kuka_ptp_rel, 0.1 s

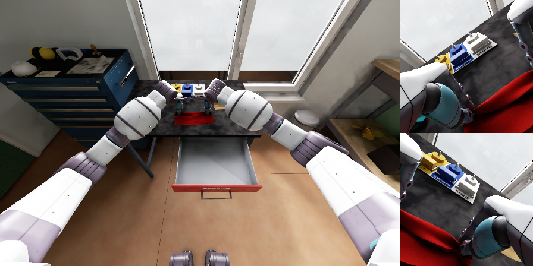R joints 78 27 -62 89 28 -74 54, 840 -50 833, 0 0 -100, 100 0 0, 0, tips 21 49 155, 31 65 156, 6 62 154. L joints 67 28 -44 91 25 -75 40, 839 134 827, 0 0 -100, -100 1 0, 0, tips 22 -48 154, 31 -65 155, 6 -63 154. Torso joints 466. Base. Head 0 52. Camera 199 0 1418, 62 0 -79, 0 -100 0

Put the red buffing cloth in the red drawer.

R: PTP_REL {A1 0.03, A2 0.09, A3 0.07, A4 0.32, A5 0.05, A6 -0.26, A7 0.04}
L: PTP_REL {A1 0.13, A2 0.03, A3 0.08, A4 0.20, A5 0.11, A6 -0.30, A7 -0.02}
